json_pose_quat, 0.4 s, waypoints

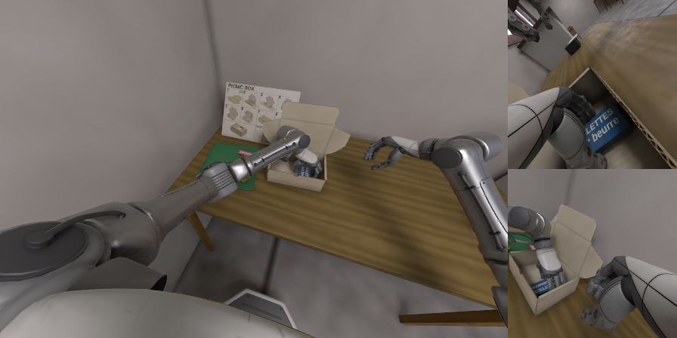R 675 -262 1002, 4 31 -95, 88 44 17, 26, tips 15 29 134, 25 71 136, 6 72 136, -11 73 131. L 718 -55 823, 12 1 -99, -2 100 0, 71, tips 11 -7 134, 25 -94 136, 6 -94 135, -12 -95 131. Base. Head 17 47. Camera 133 21 1441, 65 20 -74, 29 -96 0
{"right": {"position": [0.675, -0.262, 1.002], "rotation": [0.064, -0.510, -0.846, -0.142], "gripper": 0.026, "thumb": [0.015, 0.029, 0.134], "index": [0.025, 0.071, 0.136], "middle": [0.006, 0.072, 0.136], "ring": [-0.011, 0.073, 0.131]}, "left": {"position": [0.718, -0.055, 0.823], "rotation": [0.062, -0.012, 0.998, 0.002], "gripper": 0.071, "thumb": [0.011, -0.007, 0.134], "index": [0.025, -0.094, 0.136], "middle": [0.006, -0.094, 0.135], "ring": [-0.012, -0.095, 0.131]}, "base": [0.000, 0.000, 0.000], "head": [0.295, 0.826]}

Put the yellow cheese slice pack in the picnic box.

{"right": {"thumb": [0.015, 0.030, 0.133], "middle": [0.007, 0.072, 0.135]}, "left": {"position": [0.715, -0.043, 0.909], "rotation": [0.058, -0.030, 0.998, 0.002], "thumb": [0.012, -0.006, 0.134], "index": [0.025, -0.095, 0.136]}, "head": [0.294, 0.826]}
